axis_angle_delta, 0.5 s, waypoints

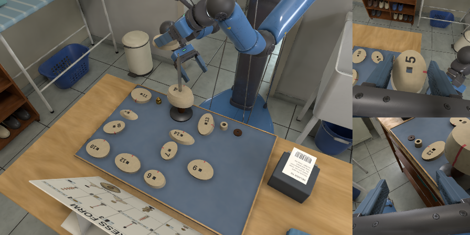R 432 -122 119, 35 76 -54, 91 -41 1, 89. L 564 -172 365, 5 -79 -62, -100 0 -7, 65. Base. Camera 1153 219 821, -53 -33 -78, -48 87 -5

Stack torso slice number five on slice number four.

right position: 0.0 0.1 0.0
left position: 0.5 5.4 -1.9; rotation: -0.08 0.79 -0.61 0.1; gripper: 6.2
base: 0.0 0.0 0.0
